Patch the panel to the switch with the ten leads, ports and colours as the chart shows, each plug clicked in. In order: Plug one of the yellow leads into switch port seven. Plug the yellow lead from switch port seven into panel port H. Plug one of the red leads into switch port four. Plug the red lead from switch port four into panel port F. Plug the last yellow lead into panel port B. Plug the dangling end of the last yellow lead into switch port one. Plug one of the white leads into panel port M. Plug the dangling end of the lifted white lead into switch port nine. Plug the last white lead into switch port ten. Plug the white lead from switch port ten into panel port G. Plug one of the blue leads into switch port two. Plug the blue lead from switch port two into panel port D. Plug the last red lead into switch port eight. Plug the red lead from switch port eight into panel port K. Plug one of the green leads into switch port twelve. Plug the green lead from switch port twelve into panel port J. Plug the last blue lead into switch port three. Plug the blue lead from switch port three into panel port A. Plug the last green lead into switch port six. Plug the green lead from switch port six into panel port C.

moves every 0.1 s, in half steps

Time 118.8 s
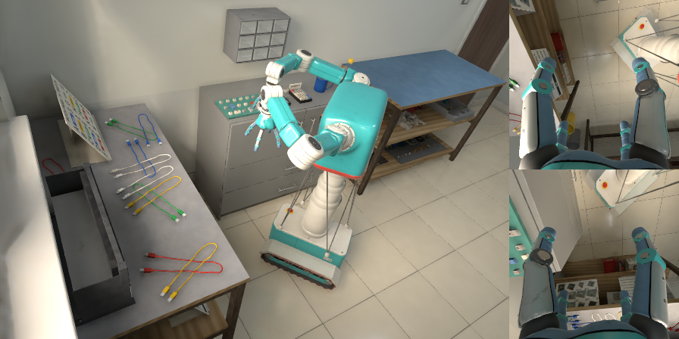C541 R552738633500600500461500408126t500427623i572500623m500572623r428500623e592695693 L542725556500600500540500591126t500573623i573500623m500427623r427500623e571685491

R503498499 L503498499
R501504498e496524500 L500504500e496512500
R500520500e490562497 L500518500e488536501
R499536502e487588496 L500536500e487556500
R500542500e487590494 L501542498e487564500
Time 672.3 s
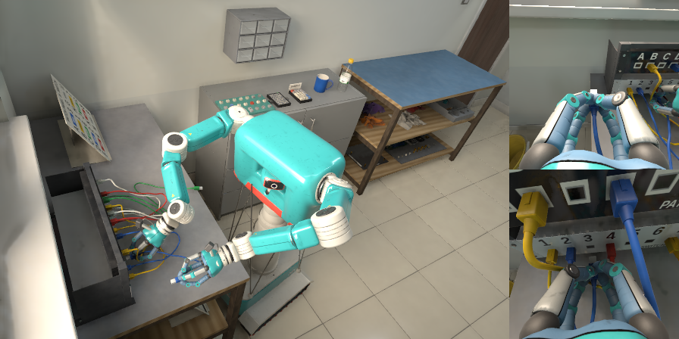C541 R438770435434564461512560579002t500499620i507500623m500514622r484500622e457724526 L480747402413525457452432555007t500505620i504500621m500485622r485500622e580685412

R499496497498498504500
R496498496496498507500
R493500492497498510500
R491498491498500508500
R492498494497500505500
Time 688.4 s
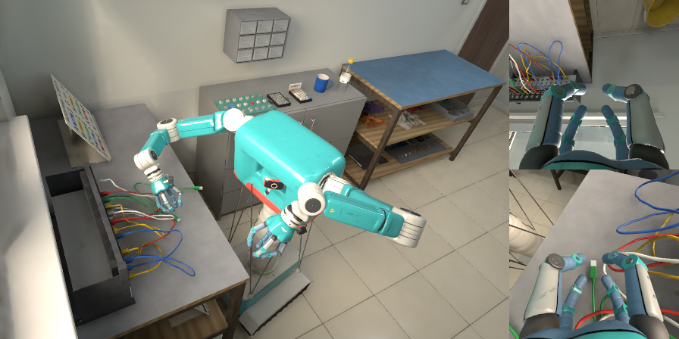C541 R461773495557569454418552476036t500476623i525500623m500525624r476500623e441752590 L533710405447582479580541457036t500525623i525500623m500475623r475500623e632682414

hold
R506512505
R512526508
R510530507
R506530505
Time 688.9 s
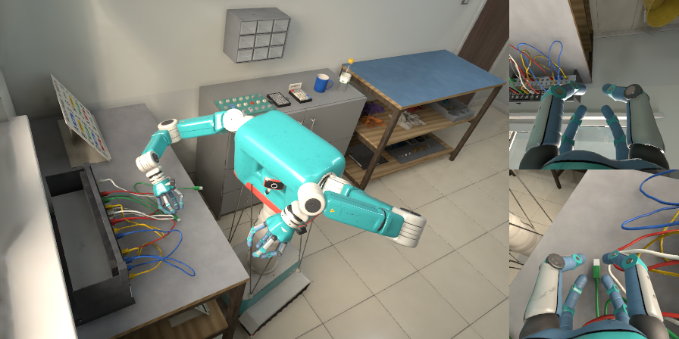C541 R462778496556569454418552476036t500476623i525500623m500525624r476500623e442754591 L533710405447582479580541457036t500525623i525500623m500475623r475500623e632682414

R502526501
R499520497
R499514493
R502510492
R502504492
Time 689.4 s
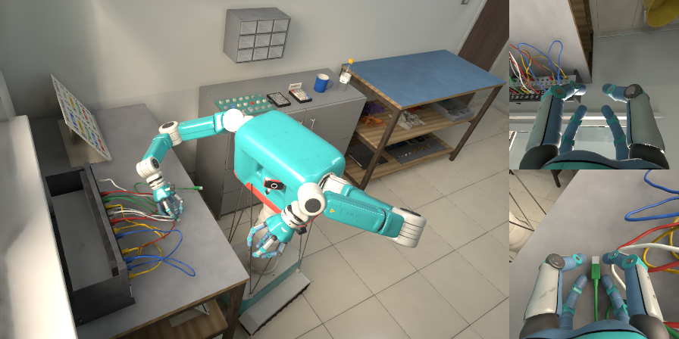C541 R462784495557568454418552476036t500476623i525500623m500525624r476500623e443757591 L533710405447582479580541457036t500525623i525500623m500475623r475500623e632682414

R500502496
R501500498
Rt500504500i495500500m500495500r505500500
R500500500t500505500m500495500r505500500
R499502502t500505500i495500500m500494500r505500500
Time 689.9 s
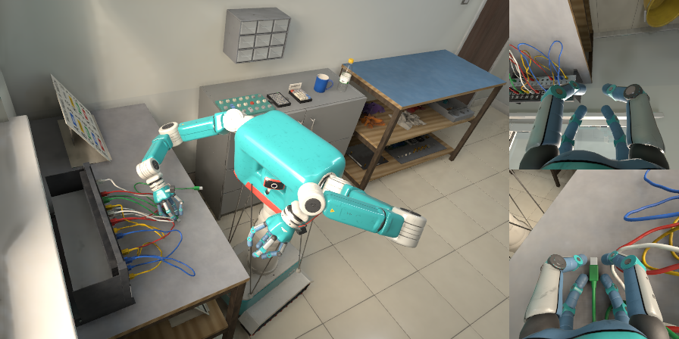C541 R462785494556569454418551476030t500478623i522500623m500522624r478500623e443757590 L533710405447582479580541456036t500525623i525500623m500475623r475500623e632682414

R499502502t500505500i494500500m500494500r506500500
R498502504t500505500i494500500m500495500r505500500
R499504502t500505500i494500500m500494500r503500500
R499504502t500505500i494500500m500500499r499500500
R501506503t500505500i494500499
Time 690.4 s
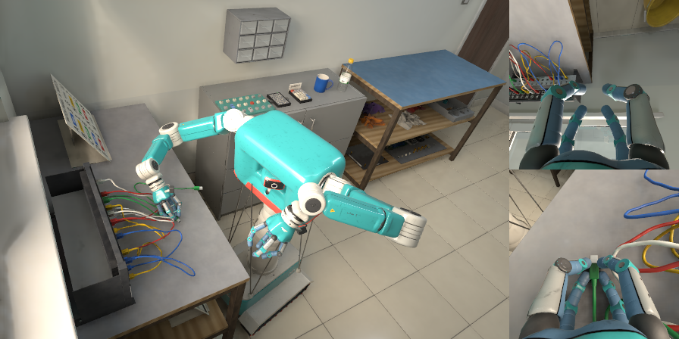C541 R462785494556568454418551476017t500486623i514500624m500516624r483500624e444758590 L533710405447582479580541456036t500525623i525500623m500475623r475500623e632682414

Rt500505500i494500500m500501499
R501506503t500505500i494500500r499500500
Rt500505500i495500500
Rt500505500i494500500
Rt500505499i495500500
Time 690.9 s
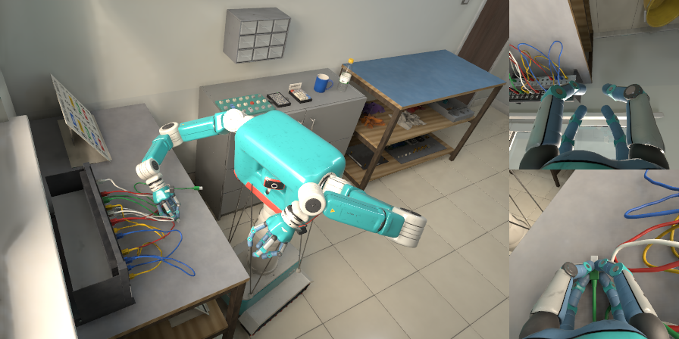C541 R462786494556568454418551476011t500492624i509500624m500517623r483500623e444758590 L533710405447582479580541457036t500525623i525500623m500475623r475500623e632682414

Rt500506500i498500499
Rt500512493i482500488m500486493r514500493
R499504502t500522484i468500474m500472482r528500482
R499502502t500525481i464500471m500468479r532500479
R499492502t500524481i464500470m500469478r531500478
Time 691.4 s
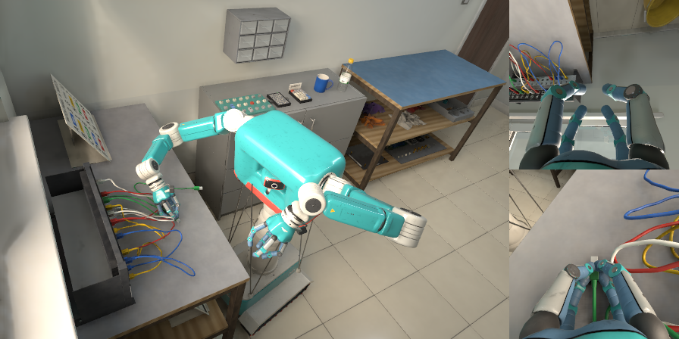C541 R462785494557568453418552475006t500496623i507500624m500515622r485500622e444758590 L533710405447582479580541457036t500525623i525500623m500475623r475500623e632682414

R498482504t500524481i464500469m500468477r532500477
R501462503i464500468m500467476r533500476
R502444501t500518487i467500473m500471480r530500480
R502450501t500516488i469500476m500473482r528500482
R502462501
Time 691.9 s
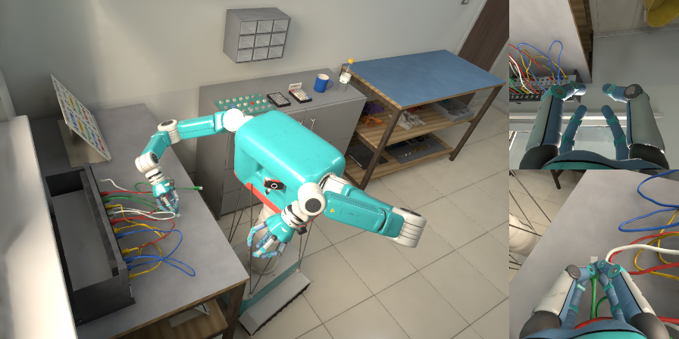C541 R462776495556569454418551476003t500499621i506500624m500515623r485500623e442753590 L533710405447582479580541456036t500525623i525500623m500475623r475500623e632682414

R500478500i469500475
R500490500r528500481
hold
hold
hold
hold
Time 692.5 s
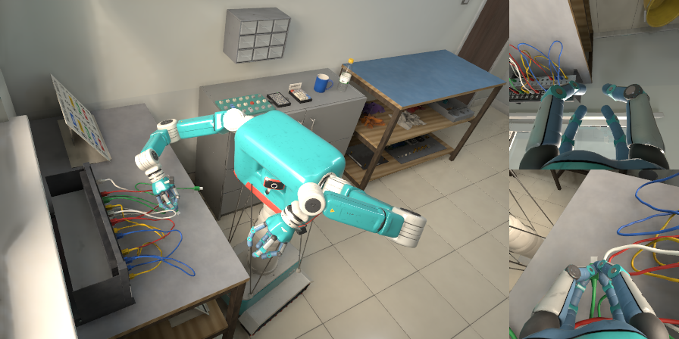C541 R462774494556569454418552476003t500499621i506500624m500515623r485500623e441752589 L533710405447582479580541456036t500525623i525500623m500475623r475500623e632682414

R512496513
R522494527e500492531
R532490538
R535490542499500502500 L502496501
R534482539501498507500
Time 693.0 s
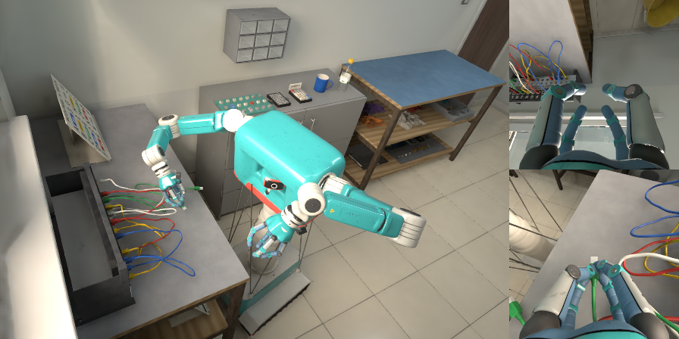C541 R468772502556569454417551476003t500499621i506500624m500515623r485500623e442751597 L533710405447582479580541456036t500525623i525500623m500475623r475500623e632682414

R530474535504496515500
R523462525506494528500
R518452518508490538500
R511442510512488548500
R505436503515484555500
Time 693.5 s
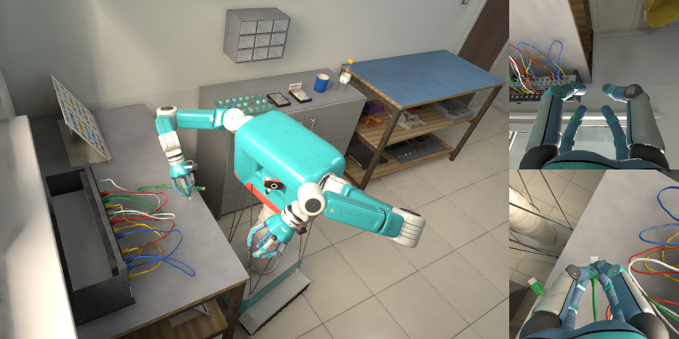C541 R473762508536585462408527472003t500499621i506500624m500515623r485500623e438738596 L533710405447582479580541457036t500525623i525500623m500475623r475500623e632682414

R505436498518478554500
R505438498519470552500
R504444500517462546500
R504452500515454541500e502436438
R503458499513442536500e505416467
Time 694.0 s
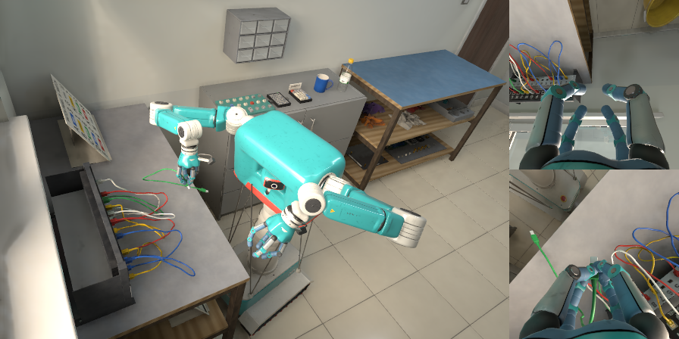C541 R473748508501598481417490445003t500499621i506500624m500515623r485500623e435719575 L533710405447582479580541457036t500525623i525500623m500475623r475500623e632682414

R503464499511432532500e508422479
R502470501510424525500e508442493
R501480503513418520500e505468494
R500478500512414517500e504478496
R504480502513410515500e506474496
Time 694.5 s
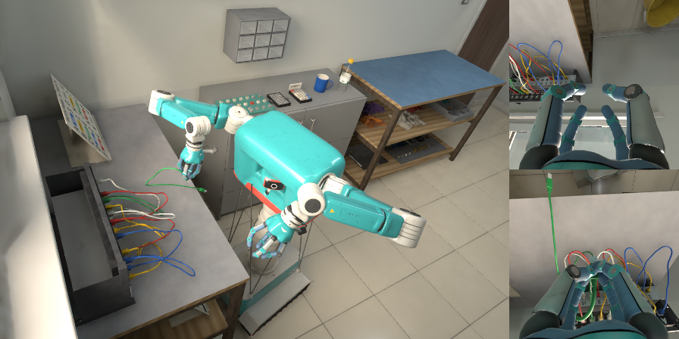C541 R473741508489598487479484404003t500499621i506500624m500515623r485500623e437705572 L532710405447582479580541457036t500525623i525500623m500475623r475500623e632682414

R502482501513410515500e504484497
R500480500513410515500t500519486i466500471m500469478r531500478e505480498
R502482501515408514500t500518486i467500472m500471479r530500479e505478498
R502480501515410514500t500519486i466500471m500469478r531500478e504482496
R502482501515410514500t500521483i463500466m500467474r534500474e505480498
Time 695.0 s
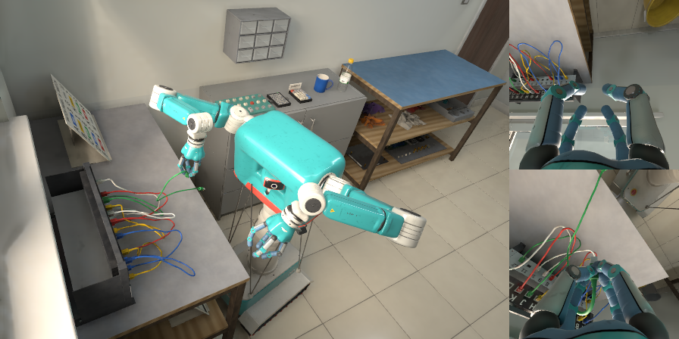C541 R473736508486598489560499420003t500499621i506500624m500515623r485500623e438699572 L533710405447582479580541456036t500525623i525500623m500475623r475500623e632682414

R502482501516410512500t500523480i461500462m500464470r536500470e505482498
R502482501516408512500e505484498
R502480501516408512500e507478499
R502480501518410513500e506480496
R502480501519412512500e510474498
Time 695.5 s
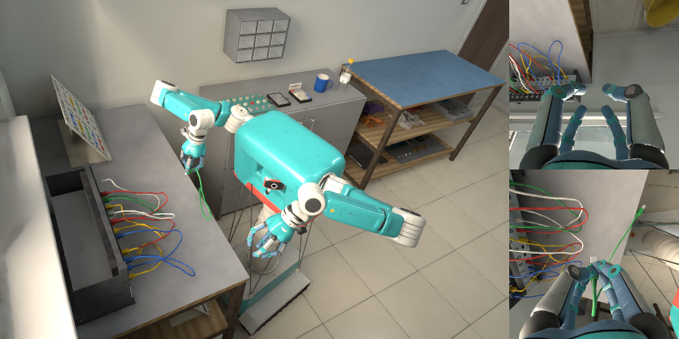C541 R473732508483598491598516493002t500500621i506500624m500515623r485500623e440694571 L533710405447582479580541456036t500525623i525500623m500475623r475500623e632682414

R501474498518416513500e511472496
R501464498517420515500e515464496
R503456495514430516500e521454499
R501448494513438520500e525450499
R500438491510444525500e529444501
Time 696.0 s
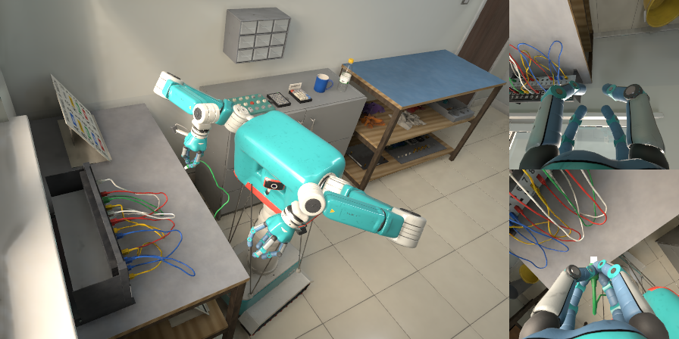C541 R472722507475596491576525560002t500500621i506500624m500515623r485500623e445683570 L533710405447582479580541457036t500525623i525500623m500475623r475500623e632682414

R501428489506450528500e536438504
R502418487504458529500e539438506
R501410485500466531500t500518486i467500471m500470478r530500478e545436509
R500400482496472536500t500516488i469500475m500472481r528500481e552434512
R501392480491480536500e555438514
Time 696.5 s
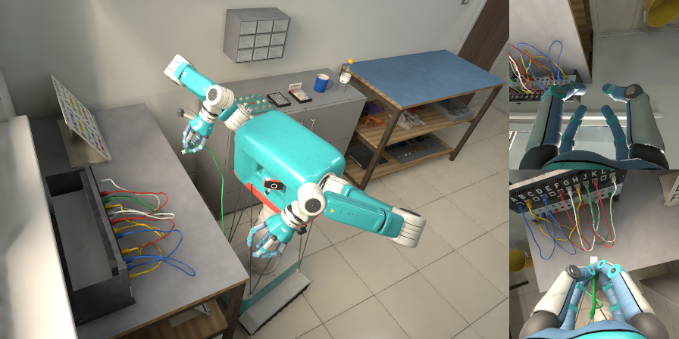C541 R472700502453586480539540583002t500499621i506500624m500515623r485500623e456666572 L533710405447582479580541457036t500525623i525500623m500475623r475500623e632682414

R500382478488486538500e560438514
R498376477484490541500e556448508
R498372477481494542500e549460500
R497372474481496542500t500517487i467500473m500471480r529500480e545468491
R496376467481496542500t500519485i465500469m500468476r532500476e543472486
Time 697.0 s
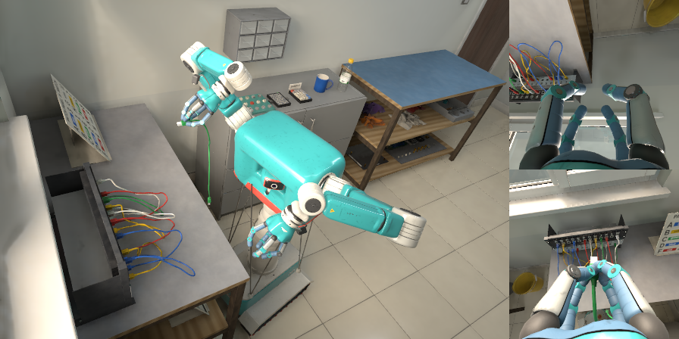C541 R470666495428559465512561578002t500499621i506500624m500515623r485500623e471653573 L533710405447582479580541457036t500525623i525500623m500475623r475500623e632682414

R495384460481498542500t500521482i462500464m500465472r535500472e541476480 L501498503
R494394450481498542500t500522481i461500462m500464470r536500470 L494500513499498502500
R492404436483498543500 L482504527
R486416421482498545500 L459512560497496505500e464478500
R484424407480496544500 L437520591496494509500e438462503
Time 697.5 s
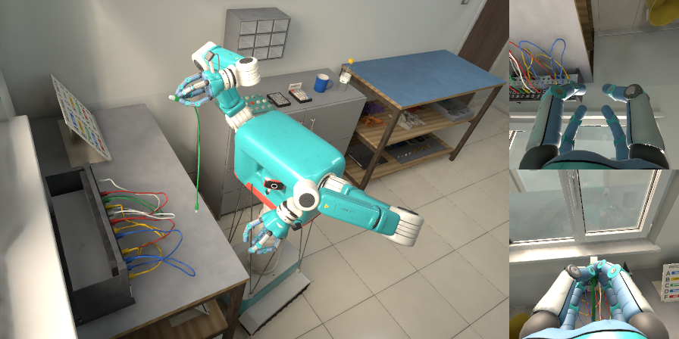C541 R467637479412520456483572567002t500500621i506500624m500515623r485500623e481648563 L528712411446581477580542458036t500525623i525500623m500475623r475500623e628679414

R482434397480496544500 L427524607496492509500e416454507
R481442390482498545500 L426524608496492509500e400454513
R482450393484498541500 L427524607495494511500e389458521
R484458407485498535500 L425524606495494511500e381458532
R489470437489498526500 L426522599496494509500e380466543
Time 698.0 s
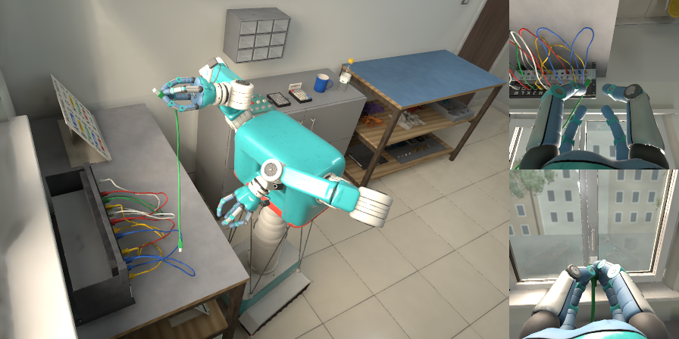C541 R463621451413480455455570555002t500500621i506500624m500515623r485500623e490653542 L507719440440574469579547460036t500525623i525500623m500475623r475500623e600667419

R495482462494498517500 L427516589497494510500e386476548
R498492481 L428510569e402488545
R500496496t500518486i466500471m500470478r530500478 L432504547e420496539
Rt500516488i469500475m500472481r528500481 L446500527499500502500
L466498514
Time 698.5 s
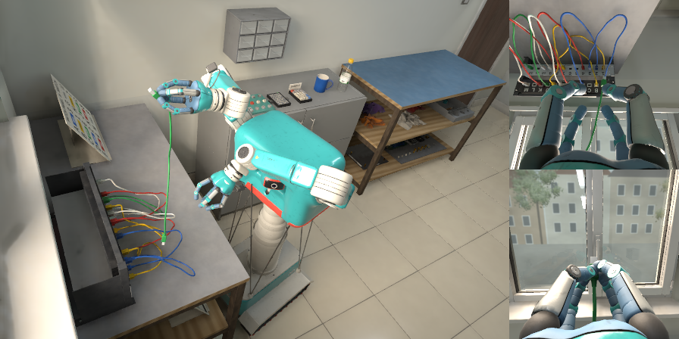C541 R462619446415472455450568553002t500500621i506500624m500515623r485500623e492655538 L488722456438571466578550462036t500525623i525500623m500475623r475500623e576664431

L485496508
L496496503
hold
hold
hold
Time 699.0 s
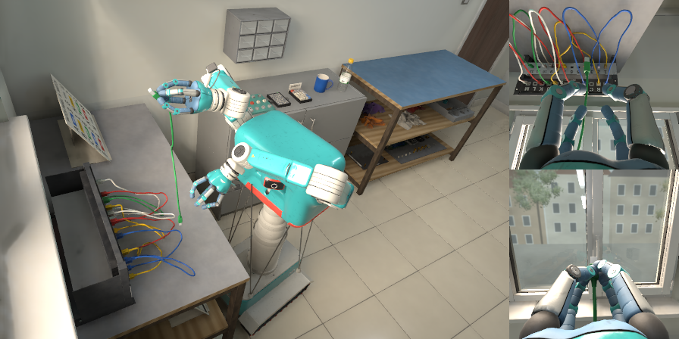C541 R462619446415472455450568553002t500500621i506500624m500515623r485500623e492655538 L486722457438570466578550462036t500525623i525500623m500475623r475500623e574664431

hold
hold
hold
hold
hold
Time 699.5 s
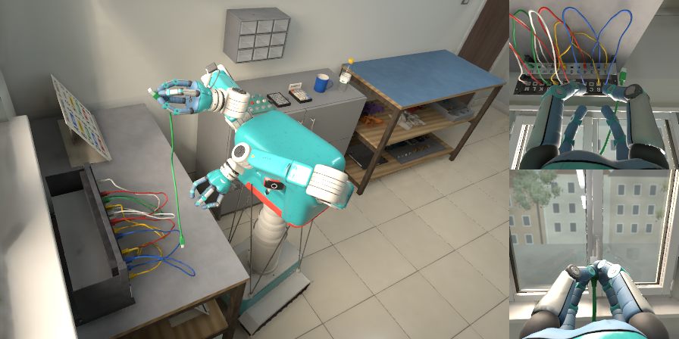C541 R462619446415472455450568553002t500500621i506500624m500515623r485500623e492655538 L486722457438570466578550461036t500525623i525500623m500475623r475500623e574664431

hold
hold
hold
hold
hold
